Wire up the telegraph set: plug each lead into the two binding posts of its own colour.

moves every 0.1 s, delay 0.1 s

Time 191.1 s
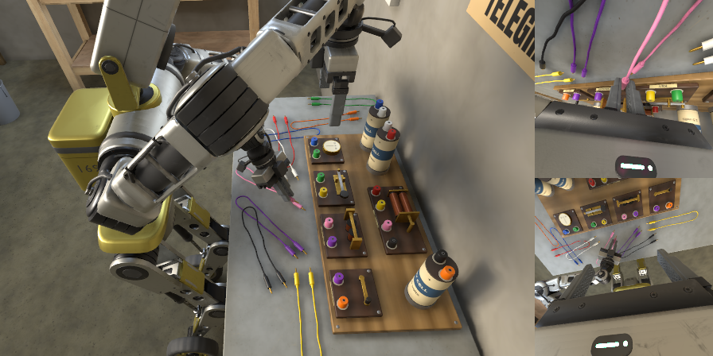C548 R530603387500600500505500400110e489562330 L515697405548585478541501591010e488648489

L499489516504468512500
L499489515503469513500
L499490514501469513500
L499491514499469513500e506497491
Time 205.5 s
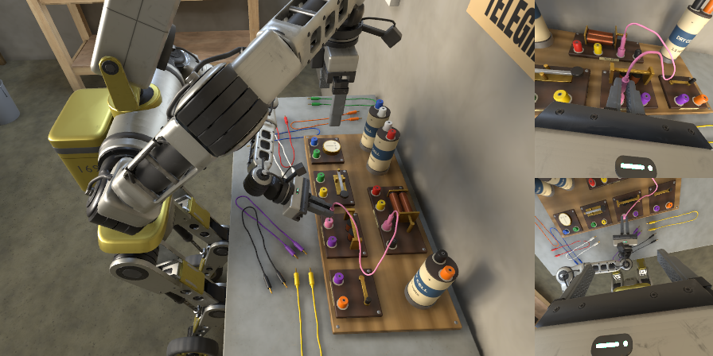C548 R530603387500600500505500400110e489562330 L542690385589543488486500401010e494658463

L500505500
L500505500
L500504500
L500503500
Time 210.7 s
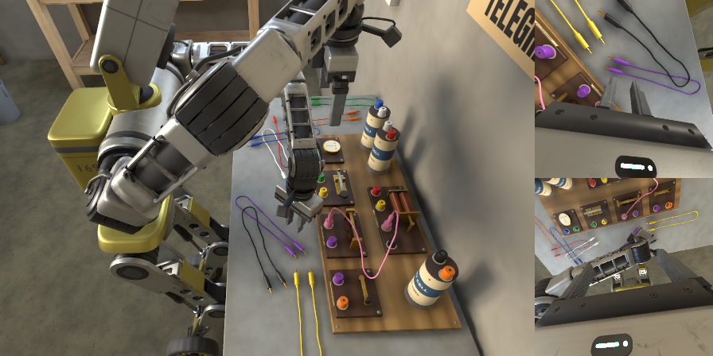C548 R530603387500600500504500400110e489562330 L515689372497600497435500576024e507610441

L491501495508530488500
L491501494506530487500
L491502494505530487500
L491501493503529486500e495487487
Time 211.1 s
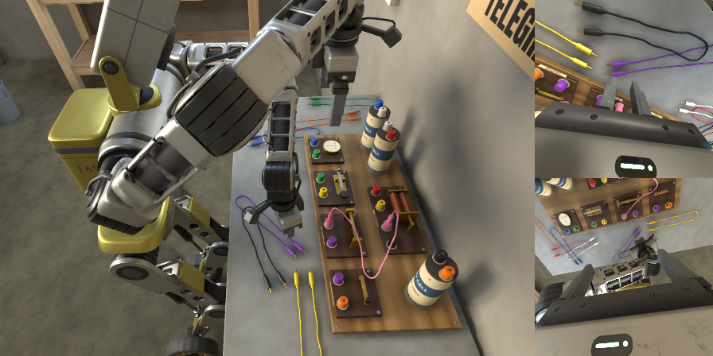C548 R530603387500600500505500400110e489562330 L511690370517599504476500597024e505606433

L492501493501529486500e495485490
L492502493500530486500e496489493
L491502493498530486500e501501503
L491501493496530487500e503505508
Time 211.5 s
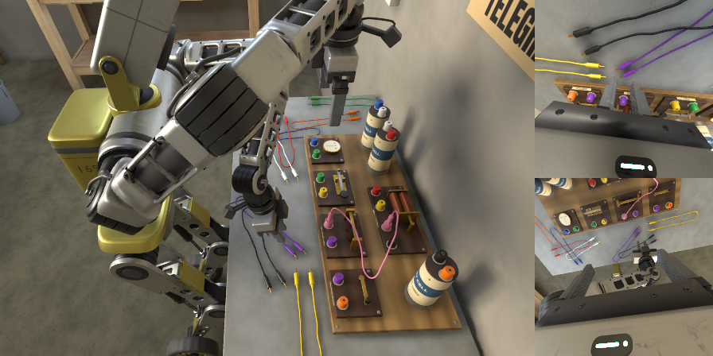C548 R530603387500600500505500400110e489562330 L508691366537592491522500598024e504602430

L492501493495530487500
L493502493494529487500
L493503493493528489500
L494504493492526491500
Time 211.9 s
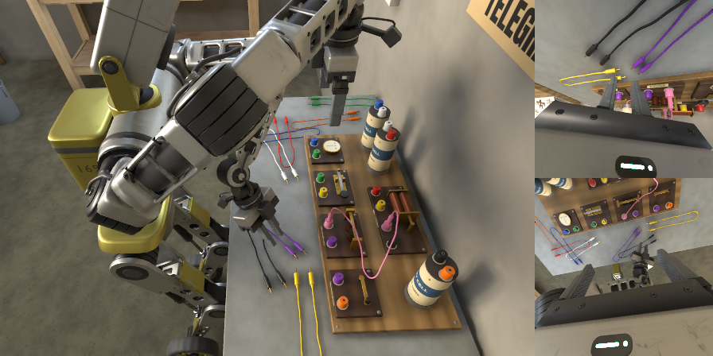C548 R530603387500600500505500400110e489562330 L504691363544583465562500579024e505603434

L495505493491525492500
L496506493492522493500
L497508493493519495500
L498512492494513497500
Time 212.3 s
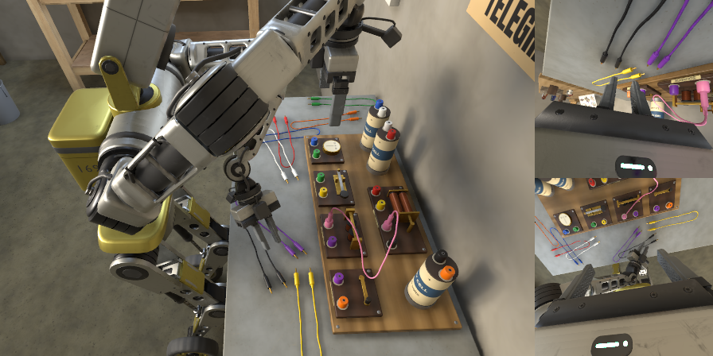C548 R530603387500600500505500400110e489562330 L502694361537573442584500554024e507608442

L500516492497506498500
L501515493
hold
hold
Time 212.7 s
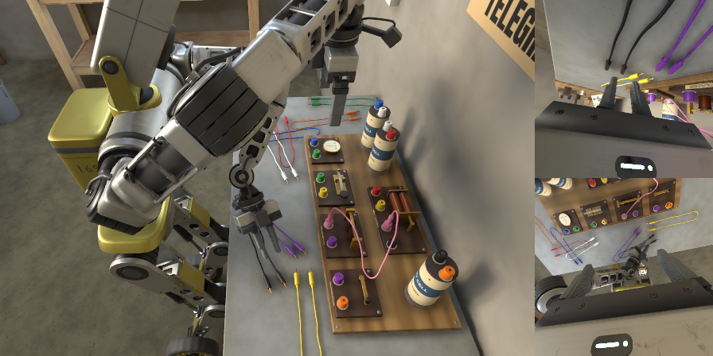C548 R530603387500600500504500400110e489562330 L502700358535571438587500549024e508615442

hold
hold
L504506492
L508513485e499516492
L509516482e499524495
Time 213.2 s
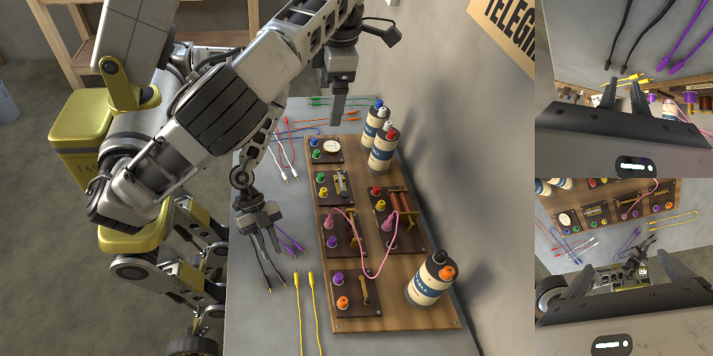C548 R530603387500600500505500400110e489562330 L503702356535571438587500549024e507618440

L509515483500499500500e498526496
L507515486e497525496
L505514490e497519497
L503511495e498513500
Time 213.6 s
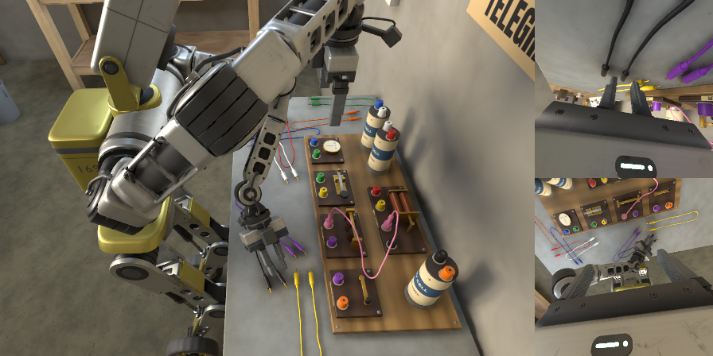C548 R530603387500600500505500400110e489562330 L507708349535571439587500550024e506628438

L502508498e498512501
hold
hold
hold
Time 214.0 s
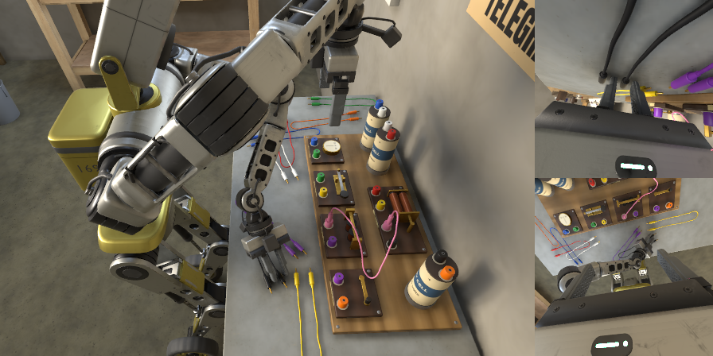C548 R530603387500600500505500400110e489562330 L508711348535571439587500550024e506631438

L500501500500500500476
hold
hold
hold
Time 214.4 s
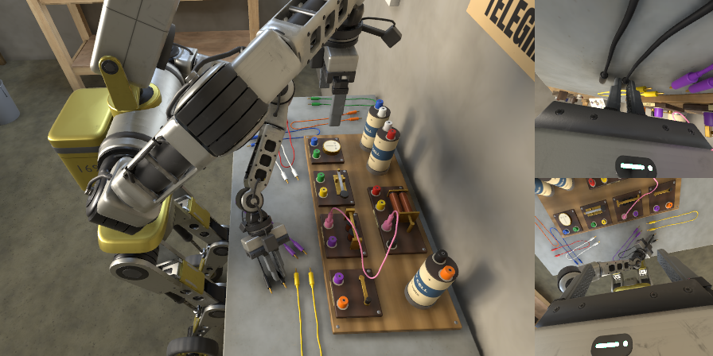C548 R530603387500600500505500400110e489562330 L507711348535571439587500550010e506631438

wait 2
L502491501
L502479502501498500500
L502472502503491502500
L503472504505483504500
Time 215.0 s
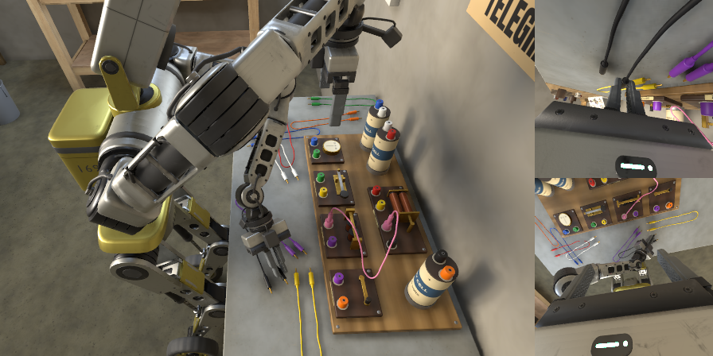C548 R530603387500600500505500400110e489562330 L508703349538572442584500555010e507624437

L505477507508475507500
L506484509509470509500
L506488509508468510500
L506489509507468510500
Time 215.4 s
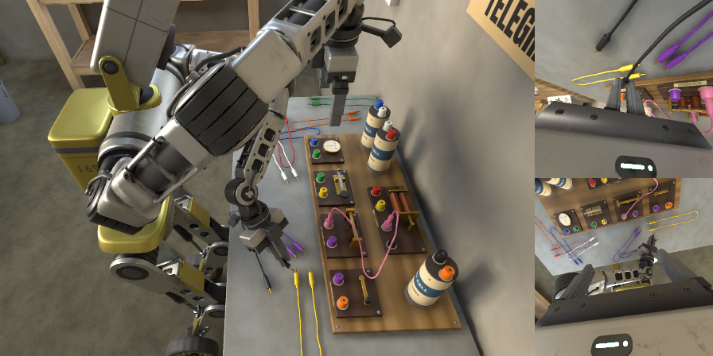C548 R530603387500600500505500400110e489562330 L511695352547583470554501584010e505617430

L506490509506468511500
L505490509504469512500
L505491508502469513500
L505492508501468513500
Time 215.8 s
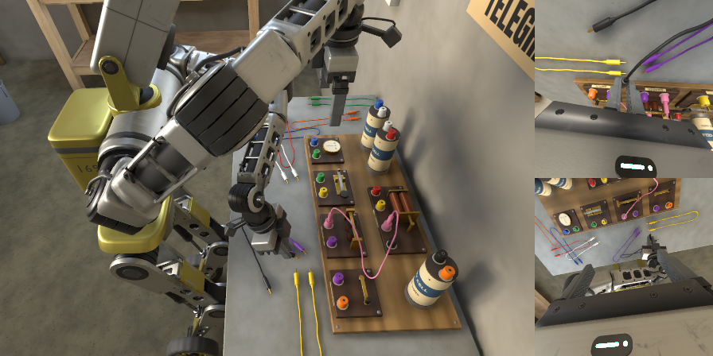C548 R530603387500600500505500400110e489562330 L513691356538592496508501600010e504618425

L504493507499468513500
L503493506498469512500
L503494505497469512500
L503495504495468511500
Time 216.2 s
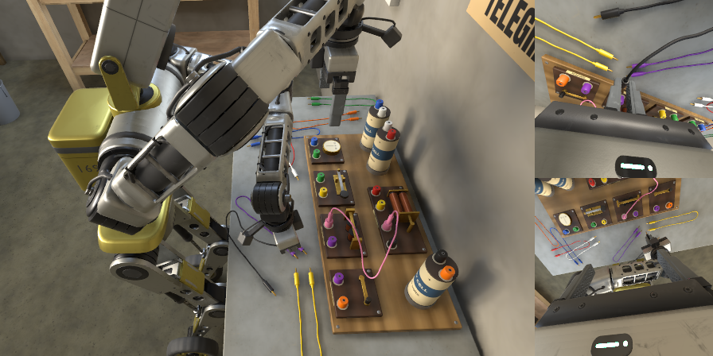C548 R530603387500600500505500400110e489562330 L514688359518598508461500592010e504621425

L503496504493468510500e503504510
L504497503492469510500
L505497501491469509500
L506497502490468508500
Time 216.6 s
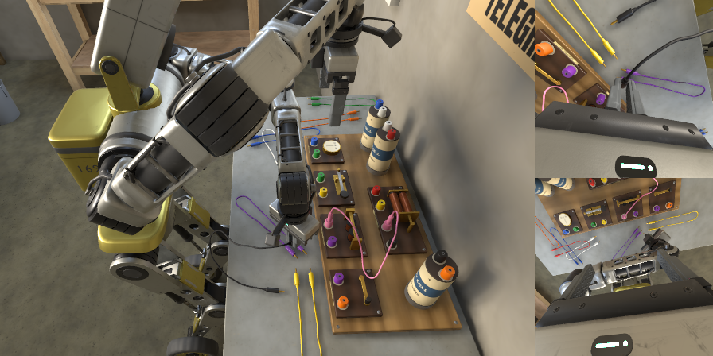C548 R530603387500600500505500400110e489562330 L516686360501600501422500563010e505624430

L509497502489468507500
L512497501488469505500
L516496501487469503500e503506525
L521495502487468502500e502504526
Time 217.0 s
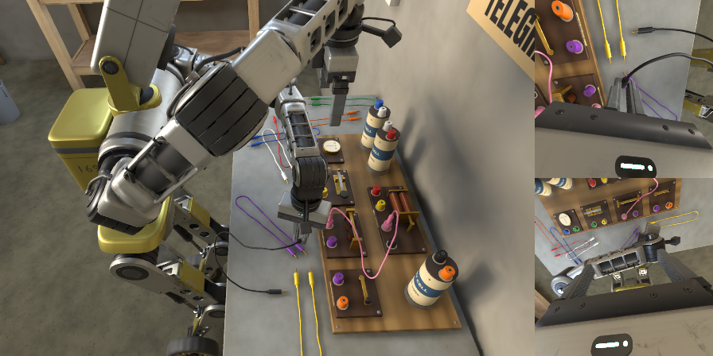C548 R530603387500600500505500400110e489562330 L521685360497598482402501519010e507628441

L526493503487468501500
L531493504487469499500
L537492504487469497500
L541491505488468496500
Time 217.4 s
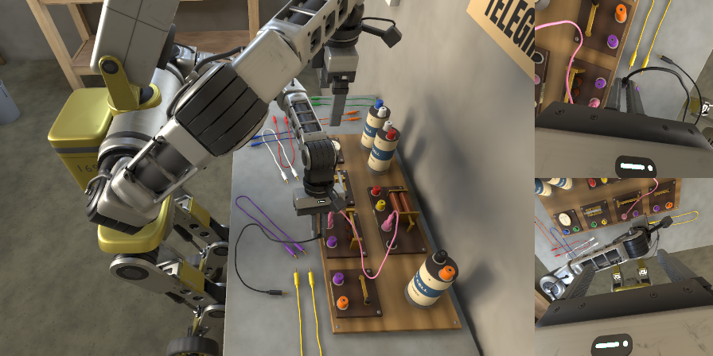C548 R530603387500600500505500400110e489562330 L535682362511593464404501472010e507630451

L546491506488468495500
L549492507489468493500e500500505
L552493507490468492500e500500499
L553495507491468491500e500502491
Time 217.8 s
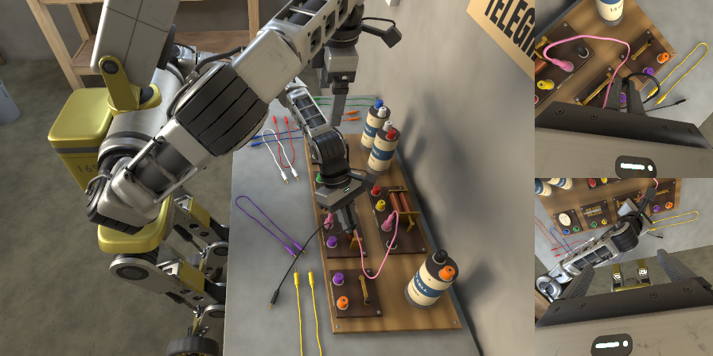C548 R530603387500600500504500400110e489562330 L556678365538584461429500430010e506631453

L551500506492469490500e499505484
L548505506494471489500e498507478
L540513505496477491500e497509475
L531520504497485494500
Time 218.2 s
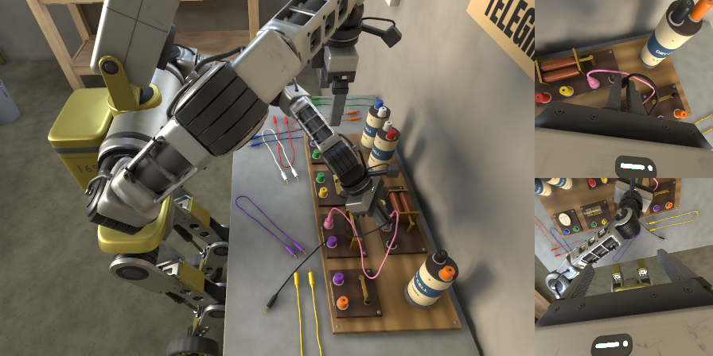C548 R530603387500600500504500400110e489562330 L577680368563574475463500407010e506634444

L519522503499493497500
L509521501
L503513500
hold
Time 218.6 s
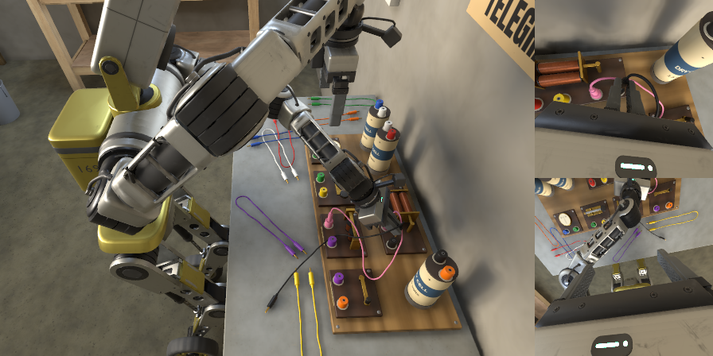C548 R530603387500600500505500400110e489562330 L582688369566572478469500405010e504638439

hold
hold
L500503500
L500506499
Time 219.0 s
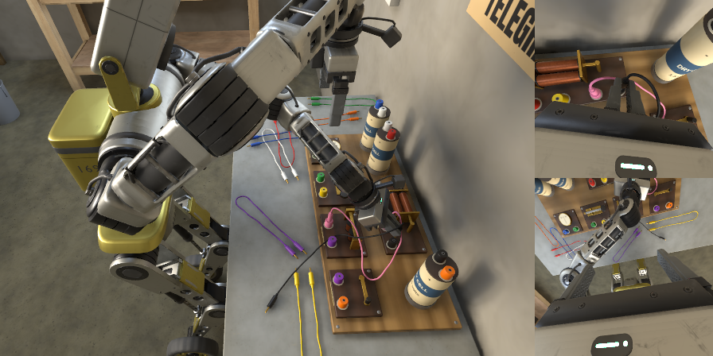C548 R530603387500600500505500400110e489562330 L582689369566572478469500405010e504638439

L499507499
L499505499
L500505500
L500505500
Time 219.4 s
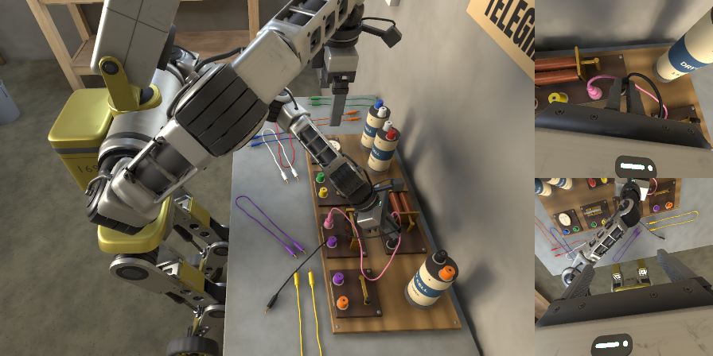C548 R530603387500600500505500400110e489562330 L582691369566572478469500405010e504639438

L500504500
L500503500
hold
L500502500
hold
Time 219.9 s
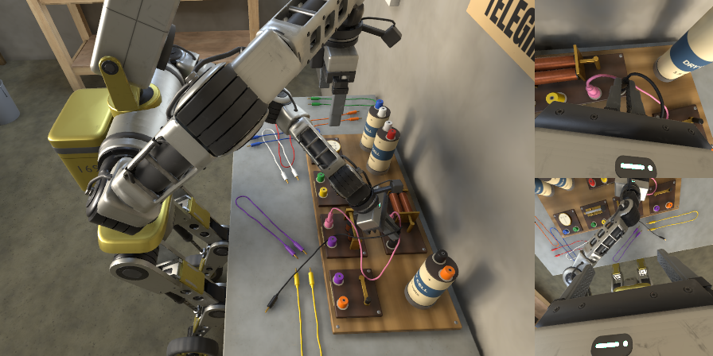C548 R530603387500600500505500400110e489562330 L582692369567571478469500405010e503640438

hold
L500506500
L500511500
L499514501500499502500
L499514501
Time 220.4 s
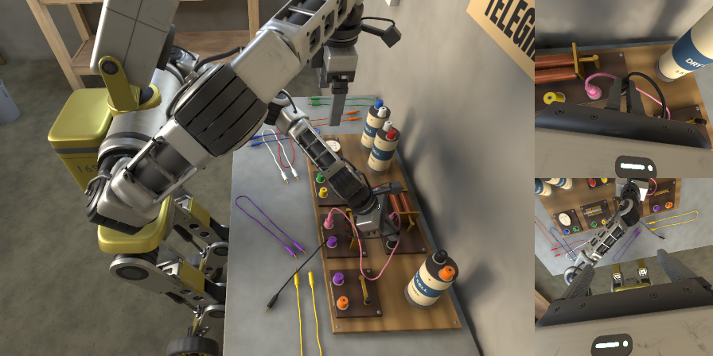C548 R530603387500600500505500400110e489562330 L582694369567571479470500405010e503641437

L499518502501500503500
L499520502
L498518502501500504500
hold
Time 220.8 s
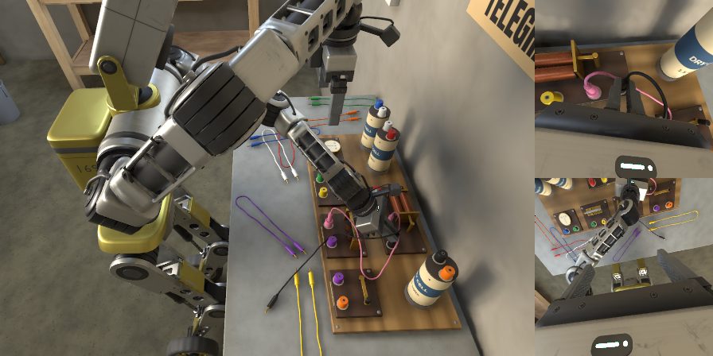C548 R530603387500600500505500400110e489562330 L582696369567571478469500405010e502642436

hold
hold
L499510501501499503500
L499505500501499502500
L499501500
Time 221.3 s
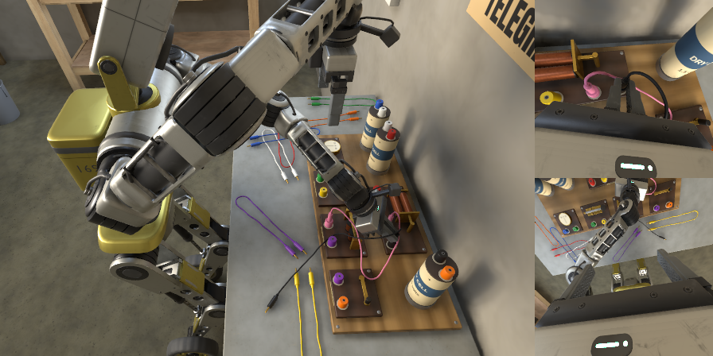C548 R530603387500600500504500400110e489562330 L582696369567571479470500405010e502642436

L500499500500500501500
L500498499
hold
hold
